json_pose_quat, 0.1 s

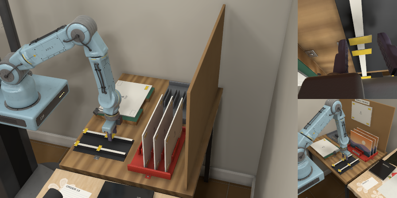R 494 44 39, 0 0 -100, 1 -100 0, 44. Base. Camera 1095 -1105 1181, -28 75 -60, 95 32 -4
{"arm": {"position": [0.494, 0.044, 0.039], "rotation": [0.000, 1.000, 0.005, 0.002], "gripper": 0.044}, "base": [0.000, 0.000, 0.000]}

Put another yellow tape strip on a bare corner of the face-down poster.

{"arm": {"position": [0.495, 0.042, 0.036], "rotation": [0.000, 1.000, 0.005, 0.003]}}
